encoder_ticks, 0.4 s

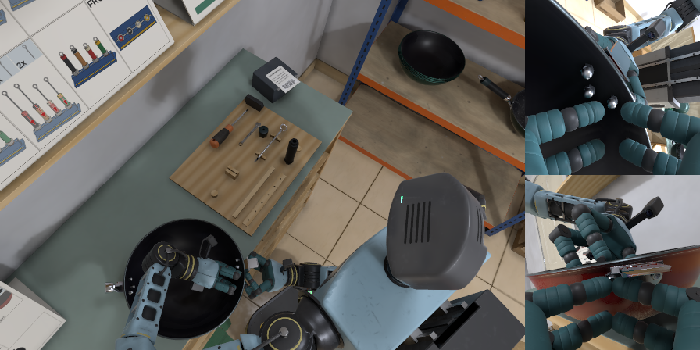R joints -26 -5 -42 88 136 -38 -58, 272 190 62, 50 81 31, 87 -47 -16, 0, tips 19 -8 109, 19 8 109, -19 6 111, -19 -7 112. L joints 66 74 -96 110 -47 80 -136, 261 200 72, -58 -63 -51, -61 -8 79, 12, tips 19 14 109, 19 -14 109, -19 -14 109, -19 14 109. Torso joints 726. Base. Camera 105 348 1090, 32 -34 -88, -60 -80 9
1748,1993,1573,3054,3598,1611,1386,0,19,-8,109,19,8,109,-19,6,111,-19,-7,112,2799,2893,957,3300,1515,2956,501,12,19,14,109,19,-14,109,-19,-14,109,-19,14,109,726,0,0,2048

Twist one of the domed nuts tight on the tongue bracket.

1748,1993,1573,3054,3598,1611,1386,0,19,-4,106,19,2,105,-19,4,109,-19,-4,111,2823,2840,868,3199,1695,3034,1072,12,19,14,109,19,-14,109,-19,-13,108,-19,13,109,726,0,0,2048
